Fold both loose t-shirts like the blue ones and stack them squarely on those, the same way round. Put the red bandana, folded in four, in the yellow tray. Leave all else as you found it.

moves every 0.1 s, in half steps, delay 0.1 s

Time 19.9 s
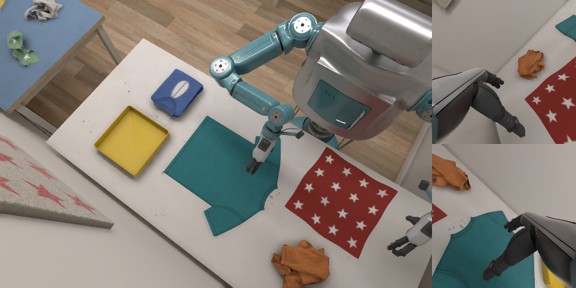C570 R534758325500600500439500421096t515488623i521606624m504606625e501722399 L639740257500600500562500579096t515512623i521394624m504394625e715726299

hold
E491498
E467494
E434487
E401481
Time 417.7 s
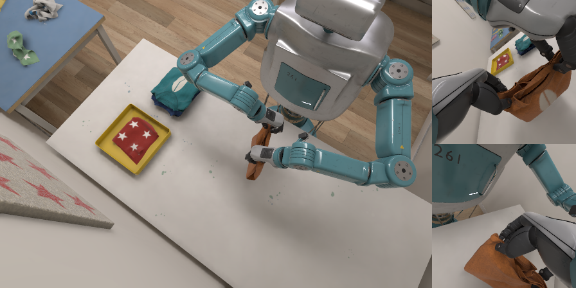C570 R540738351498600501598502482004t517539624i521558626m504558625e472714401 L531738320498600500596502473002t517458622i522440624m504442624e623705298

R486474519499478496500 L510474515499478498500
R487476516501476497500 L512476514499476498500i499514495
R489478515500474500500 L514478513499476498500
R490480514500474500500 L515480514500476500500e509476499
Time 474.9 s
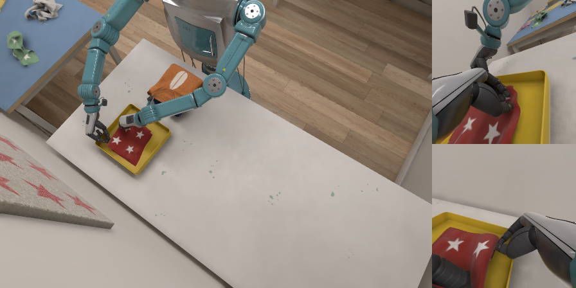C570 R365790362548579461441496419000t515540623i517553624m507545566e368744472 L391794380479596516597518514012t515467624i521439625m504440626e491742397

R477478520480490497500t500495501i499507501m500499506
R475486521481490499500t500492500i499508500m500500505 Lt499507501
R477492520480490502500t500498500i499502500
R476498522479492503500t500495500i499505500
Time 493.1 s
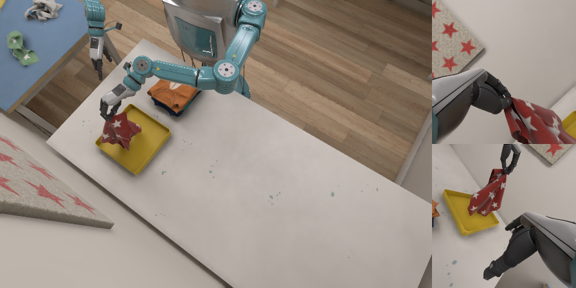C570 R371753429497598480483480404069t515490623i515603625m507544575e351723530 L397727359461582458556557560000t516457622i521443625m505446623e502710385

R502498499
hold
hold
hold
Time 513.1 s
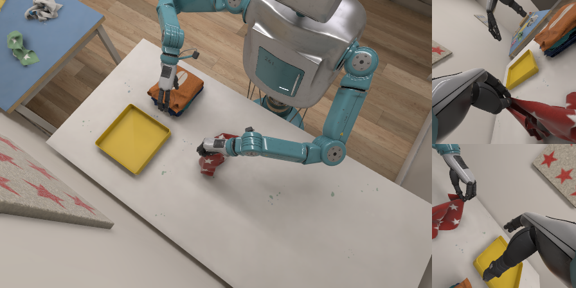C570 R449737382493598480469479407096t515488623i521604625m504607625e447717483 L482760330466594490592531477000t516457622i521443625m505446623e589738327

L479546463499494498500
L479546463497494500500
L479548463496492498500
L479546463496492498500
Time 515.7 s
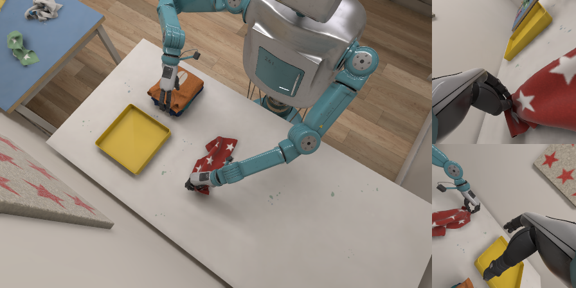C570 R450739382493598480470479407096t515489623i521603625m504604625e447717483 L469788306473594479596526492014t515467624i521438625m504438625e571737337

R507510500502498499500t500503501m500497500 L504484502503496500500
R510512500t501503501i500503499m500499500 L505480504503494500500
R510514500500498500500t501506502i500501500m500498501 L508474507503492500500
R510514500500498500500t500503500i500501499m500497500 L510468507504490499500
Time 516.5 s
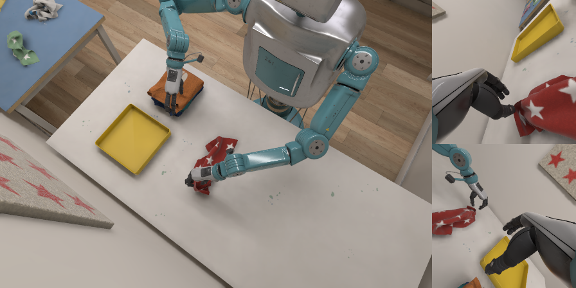C570 R454744382494598480472480406085t515497625i521598626m504596625e448719484 L473778309475595481596526505026t515474625i521433626m504433625e579738333

R510514500502498499500t500504500i500496500m500496500 L518494524504482499500
R510514500t500501500i500499500m500499500 L521498527504482499500
R510514500500498500500t500505500i500498500m500499500 L523498530504482499500
R513514500501496502500t500502500m500498500 L524498532504482499500
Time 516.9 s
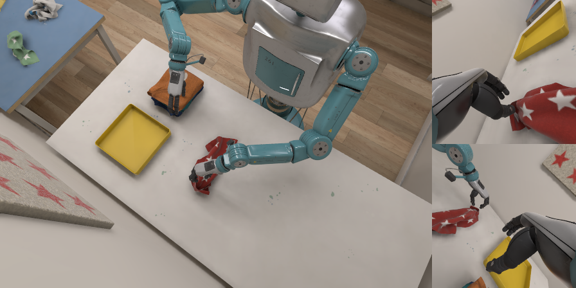C570 R456747382495598481473480406078t515501625i521594626m504593625e448720484 L477777315478596482595525518026t515474625i521433626m504433625e583743334

R510514500t500504500i500496500m500495500 L526498533504482499500
R510514500500498500500t500504500i500496500m500495500 L527500535506482498500
R510512500t500504500i500496500m500495500 L527500535506482498500
R510512500502498499500t500504500i500496500m500496500 L526498538504482499500
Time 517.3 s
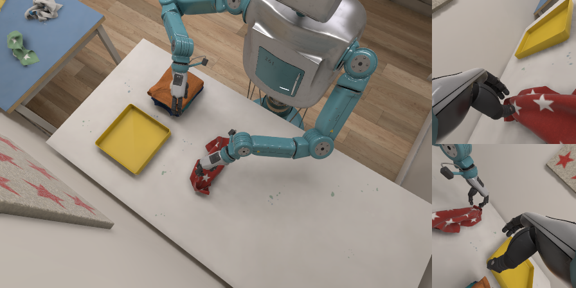C570 R459750382495598481475480405068t515505625i521590626m504588625e449722484 L483777322481597482592524532026t515474625i521433626m504433625e587749338

R512514499t500504500i500496500m500495500 L528498536504482499500
R510514500500498500500t500504500i500496500 L529498538504482499500
R510514500500496500500t500504500i500495500m500496500 L530500540504480499500
R510514500t500504500i500495500 L529500541504482499500
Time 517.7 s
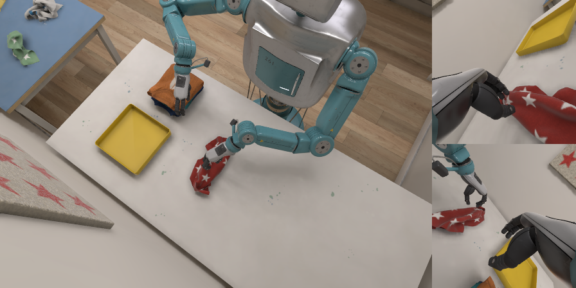C570 R461753382495598481477481405059t515510625i521585626m504583625e449723483 L489777330483597483587523545026t515474625i521433626m504433625e589754342

R510514500t500501500i500499500m500499500 L529500538506482498500e506516518
R512514499500498500500t500506500i500497500m500497500 L529500538506482498500e503514518
R512514499t500504500i500495500m500495500 L529500538503482498500
R510514500500498500500t500504500 L528500539503482498500
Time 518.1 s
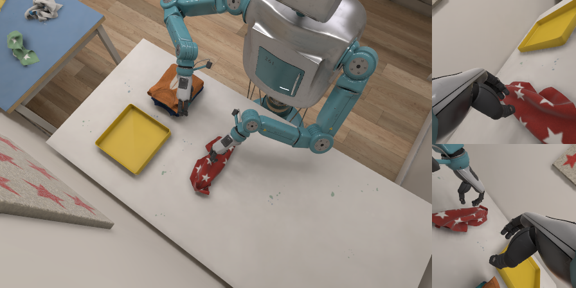C570 R463756381496598482478481404051t515514625i521581626m504580625e450725483 L496777338486598485580520557026t515474625i521433626m504433625e590758347

R510514500502498499500t500504500i500495500m500495500 L529500538504482499500t500499500
R510514500t499500500i500499500m500499500 L528500536504482499500
R510514500500498500500t500504500i500497500m500498500 L527504535506482498500
R510514500500496500500t500501500i500497500m500498500 L524510535505482496500
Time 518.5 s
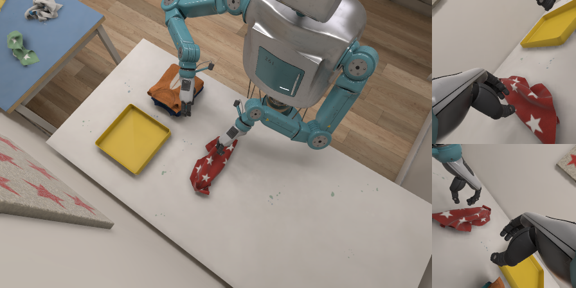C570 R465759382496598482479482404043t515517625i521576626m504575625e450727483 L502777346488598486572518568025t515473625i521433626m504433625e591762353

R510514500t500505500i500495500m500495500 L522516536503484498500
R510512500t500501500i500498500m500499500 L523524533503484498500
R510510500500498500500t500505499i500497499m500499499 L522528531504484499500
R507510500t500502500i500497500m500498500 L518528529503486500500e507512522
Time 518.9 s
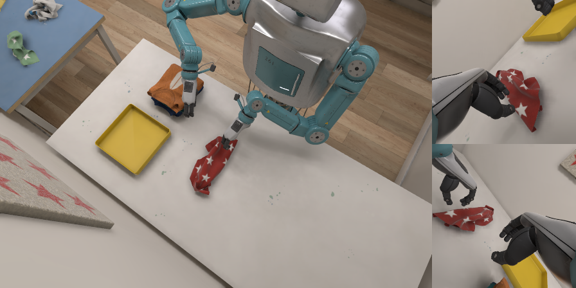C570 R468762381497598482481482403036t515520625i521572626m504572625e451728483 L507781353491599488563515576025t515473625i521433626m504433625e592765359

R506510501i500499500m500499500 L516526528502488499500
R506508501502498499500t500505499i500497500m500498500 L513524523502490499500
R506506501t500504500m500497500 L510520520503492498500
R504504499m500499500 L508516514502494499500
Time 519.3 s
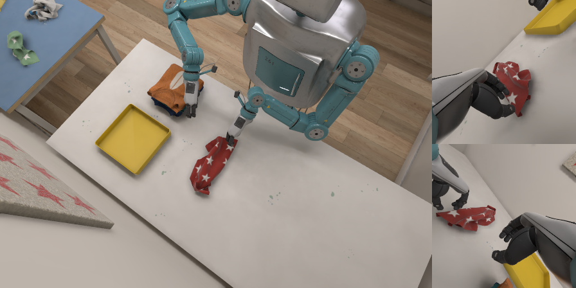C570 R469763382497598483483483403030t515525624i521569625m504570625e451729482 L510786359492599489556513582025t515473625i521433626m504433625e593767364

R502504499t500500501m500499500 L507512510502496499500
R502502499t500502500i500498500m500499500 L504506505
Rt500507498i500495499m500497499
Rt499500500i501500500m500499500
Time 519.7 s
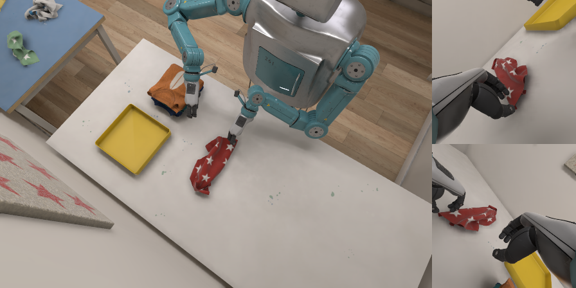C570 R469764381497598483483483403026t516527624i521567625m504568625e451730482 L511788361493599490554512583025t515473625i521433626m504433625e594768365

Rt500498500i500502500
Ri500503501
L500508500
L500518500
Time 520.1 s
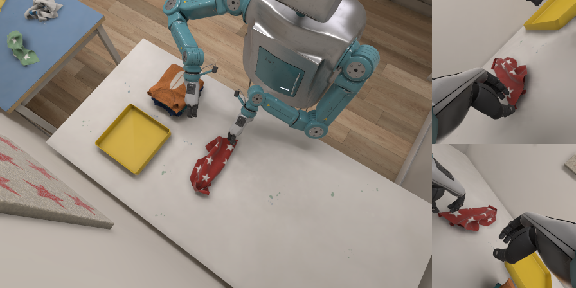C570 R470764381497598483483483403026t515527624i521568625m504568625e451730482 L511788361494599490554512583025t515473625i521433626m504433625e594768365

L500526500
L497526500
L497524500
L499520498
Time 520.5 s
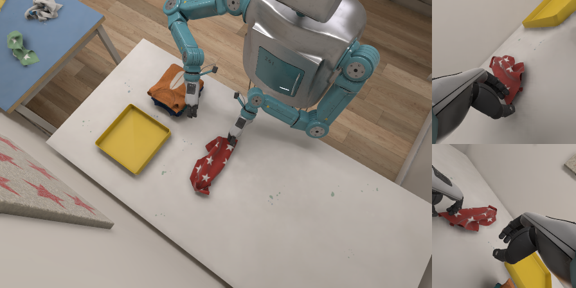C570 R469764381497598483483483403026t515526624i521568626m504568625e451730482 L511793361494599490554512583025t515473625i521433626m504433625e595769366

L500514500
L500508500t500497500i500503500m500503500
L499504498498500501500t500495499i500504499m500501500
L498504497497500502500t501488497i500509498m500503499
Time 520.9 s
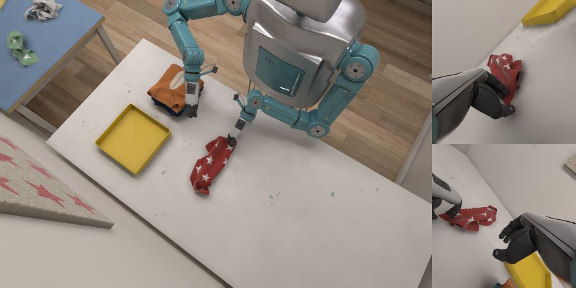C570 R470764381497598483483483403026t515526624i521568626m504568625e451730482 L511795361493599490554512583023t515472625i521434626m504434625e596769366

L498504494495500504500t502479493i499514495m500507497
L498502494494500505500t502478492i499514495m500508497
L498500497494500505500t502479491i499514494m500508497
L498500497492500506500t499512504i501494503m500497502
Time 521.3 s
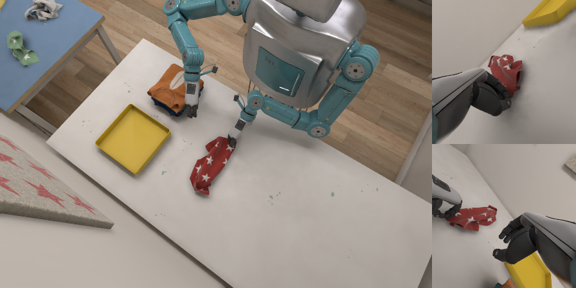C570 R469764381497598483483483403026t515526624i521568626m504568625e451730482 L510796360491599486554517583000t516454619i520445622m504441623e597769366

L498500497489500506500t499510505i501497503m500499503
L499500498489500506500t500508505m500500503e504498495
L499500498i500502501
L500502500498500501500t501495499i499504499m500502499
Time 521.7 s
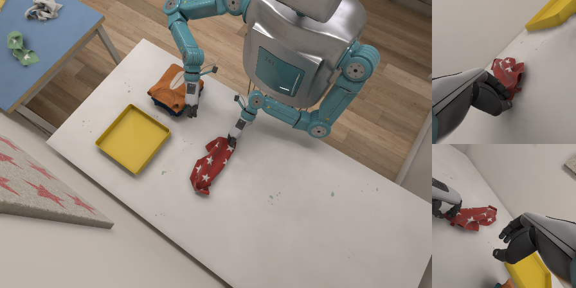C570 R469764381497598483483483403026t515526624i521568626m504568625e452729482 L509796359487597480553524581005t515462624i521442625m504441625e597769365

Lt502483493i499513495m500506497
Lt504472487i499519492m500509496
Lt504472486i499519491m501510496
Lt504475487
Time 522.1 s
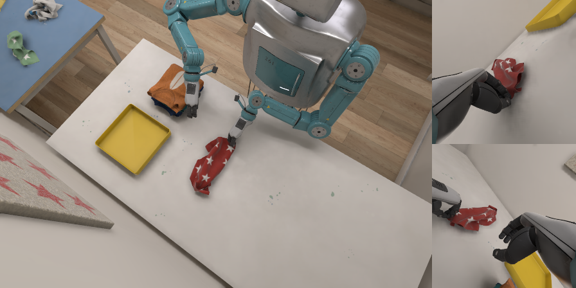C570 R469764381497598483483483403026t515526624i521568626m504568625e452729482 L509796359487597479553525581000t515452621i524449624m504448623e598769365

Lt500509505i497498503m500500503
Lt501508505i499499502m500501502
Lt502506504i500502500m500503501
Lt502502503i500505499m500505500
